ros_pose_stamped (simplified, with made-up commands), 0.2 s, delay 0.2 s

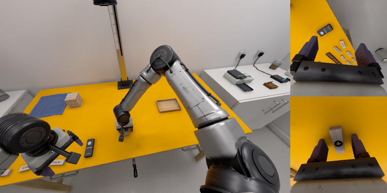R 467 -286 22, 0 0 -100, 75 66 0, 60. L 498 -26 240, 0 0 -100, 0 100 0, 94. Base. Camera 201 -70 638, 36 -61 -71, -86 -50 0
right_pose: {position: {x: 0.4668, y: -0.2865, z: 0.0222}, orientation: {x: 0.409, y: 0.912, z: -0.002, w: 0.000}}
right_gripper: {position: 0.0602}
left_pose: {position: {x: 0.4984, y: -0.0258, z: 0.2401}, orientation: {x: 0.000, y: -1.000, z: 0.000, w: 0.000}}
left_gripper: {position: 0.0940}
base: {forward: 0.0000, left: 0.0000, turn_left: 0.000}

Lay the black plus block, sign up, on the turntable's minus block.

right_pose: {position: {x: 0.4668, y: -0.2867, z: 0.0173}, orientation: {x: 0.409, y: 0.912, z: -0.002, w: 0.001}}
left_pose: {position: {x: 0.4988, y: -0.0264, z: 0.2345}, orientation: {x: 0.000, y: -1.000, z: 0.000, w: 0.000}}
